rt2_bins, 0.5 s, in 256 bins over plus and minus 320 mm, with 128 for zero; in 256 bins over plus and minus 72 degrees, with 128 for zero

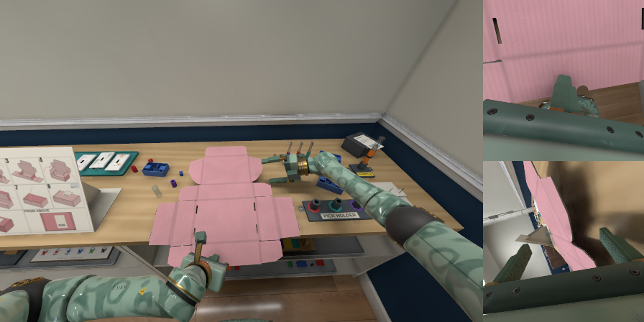R 607 -132 80, 21 90 -37, -7 -37 -93, 110. L 313 74 1, 51 -17 -84, -32 -95 0, 0. Base. Head -2 43. Camera 152 -3 571, 73 -2 -68, -3 -100 0

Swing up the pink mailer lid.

0 133 157 124 130 128 128 1 128 128 130 128 128 128 255 128 128 128 128 128
